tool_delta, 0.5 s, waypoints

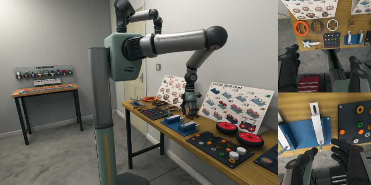R 300 375 901, -7 99 -10, 45 -6 -89, 34, tips 0 -27 145, 23 25 147, 0 25 147, -23 25 147. L 165 -33 1354, 0 100 0, 36 0 -93, 126, tips 0 76 145, 23 -74 147, 0 -74 147, -23 -74 147. Base. Camera 495, -1 24 97, 100 3 0

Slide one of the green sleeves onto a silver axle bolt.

R492583521503501538497t500503500i500499500m500499500r500499500 L500502500500500500500 B500500500
